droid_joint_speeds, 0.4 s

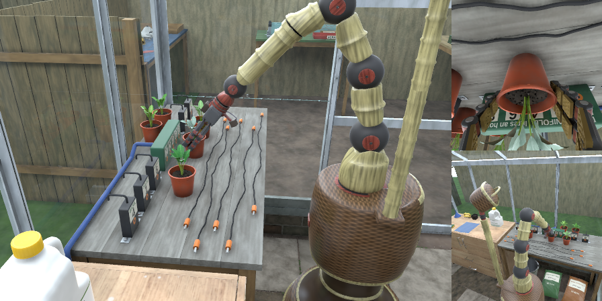R joints 5 12 7 118 1 6 -2, 667 -49 67, 60 -5 -80, 7 100 -1, 82. Torso joints 58. Base. Camera 343 1241 691, 13 -88 -45, -99 -15 0

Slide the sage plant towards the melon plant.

[0.14, -0.15, 0.16, -0.02, 0.75, 0.02, -0.86, 0.40, 0.000, 0.000, 0.000, 0.000]
